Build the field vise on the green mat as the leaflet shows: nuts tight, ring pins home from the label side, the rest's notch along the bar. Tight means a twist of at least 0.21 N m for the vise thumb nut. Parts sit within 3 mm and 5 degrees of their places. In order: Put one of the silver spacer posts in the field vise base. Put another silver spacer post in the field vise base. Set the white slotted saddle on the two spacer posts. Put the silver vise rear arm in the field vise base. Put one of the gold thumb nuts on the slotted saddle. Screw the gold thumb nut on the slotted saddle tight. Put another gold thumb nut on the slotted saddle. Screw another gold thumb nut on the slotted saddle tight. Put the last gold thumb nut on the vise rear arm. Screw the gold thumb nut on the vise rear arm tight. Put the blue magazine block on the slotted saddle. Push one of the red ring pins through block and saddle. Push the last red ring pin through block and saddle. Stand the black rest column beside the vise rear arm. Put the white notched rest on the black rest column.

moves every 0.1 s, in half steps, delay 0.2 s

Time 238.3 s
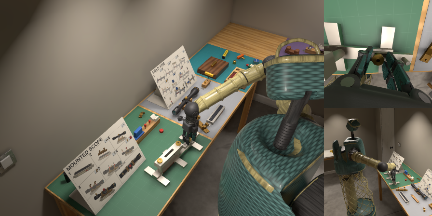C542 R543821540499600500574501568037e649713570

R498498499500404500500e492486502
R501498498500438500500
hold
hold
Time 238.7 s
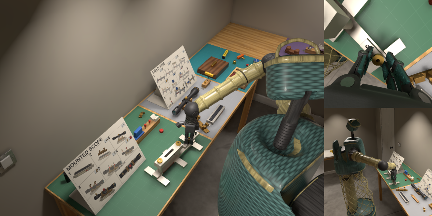C542 R543821539499600500506500600037e647709570

R498500499500500500463
hold
hold
hold
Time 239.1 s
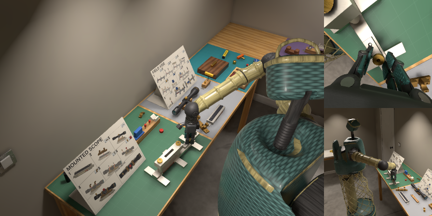C542 R543821539499600500496500600032e647709570

R501498498500504500500
R501498498500516500500
R500498500500534500500
R500498500500564500500e505512498
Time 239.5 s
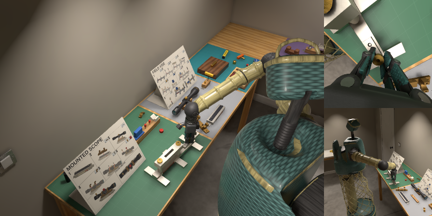C542 R543821539499600500498500600024e647709570

R500498500500592500500
R500498500500604500500e510520499
R500498500500606500500
R500498500500606500500e510518499
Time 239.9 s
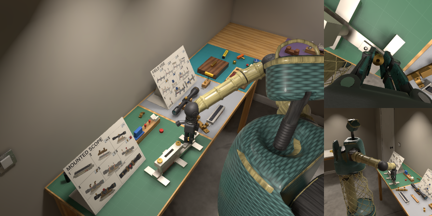C542 R543821539499600500541500591024e648711570

R500498500500606500500
R500498500500606500500e510516499
R500498500500606500500
R500498500500604500500e508520498
